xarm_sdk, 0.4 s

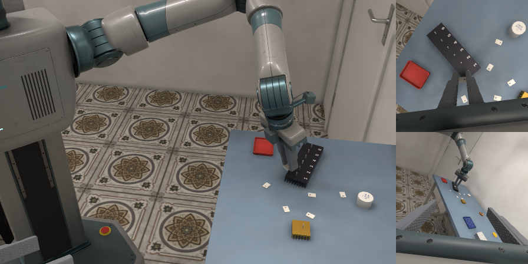R 615 -102 264, -9 97 -23, 88 18 43, 128. L 512 560 58, 2 32 -95, 99 -11 -1, 19. Camera 1089 -144 792, -67 46 -58, 57 82 0
right.set_servo_cartesian([615.0, -101.7, 264.1, 117.7, -60.9, 160.6])
right.set_gripper_position(850)
left.set_servo_cartesian([511.9, 559.9, 58.5, -179.4, -18.9, 83.8])
left.set_gripper_position(126)

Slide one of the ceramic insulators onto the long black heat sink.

right.set_servo_cartesian([613.8, -101.6, 264.7, 117.5, -60.8, 160.8])
left.set_servo_cartesian([527.3, 567.0, 50.7, -180.1, -18.9, 86.1])
left.set_gripper_position(0)
